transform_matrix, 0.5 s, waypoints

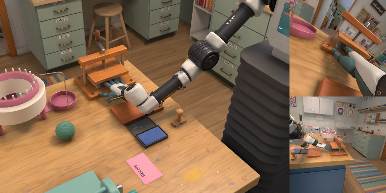R 529 -448 -15, 5 -32 -95, -11 -94 31, 49, tips 68 87 86, 34 146 93, 6 157 97, -23 148 93, -49 124 82. Camera 1086 591 946, -45 -64 -62, -83 56 2
matrix: 0.992 -0.112 0.053 0.529 -0.089 -0.943 -0.322 -0.448 0.086 0.314 -0.945 -0.015; gripper: 0.049; thumb: 0.068 0.087 0.086; index: 0.034 0.146 0.093; middle: 0.006 0.157 0.097; ring: -0.023 0.148 0.093; little: -0.049 0.124 0.082

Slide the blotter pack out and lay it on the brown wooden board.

matrix: 0.992 -0.108 0.062 0.529 -0.088 -0.961 -0.261 -0.448 0.088 0.254 -0.963 -0.027; gripper: 0.048; thumb: 0.068 0.087 0.087; middle: 0.006 0.158 0.096; ring: -0.023 0.149 0.092; little: -0.049 0.123 0.082
